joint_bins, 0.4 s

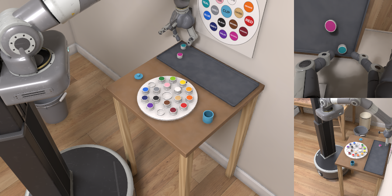R joints -14 69 27 67 -47 52 -92, 684 353 853, 8 9 -99, -57 82 2, 45, tips 0 -35 175, 30 125 157, 0 33 178, -30 124 157. Torso joints 853. Base. Camera 312 -786 1687, 10 69 -72, 98 -21 -7

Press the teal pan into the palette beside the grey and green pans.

127 134 127 125 128 125 129 51 128 136 128 128 128 128 128 120 128 128 128 128 128 128 128 128
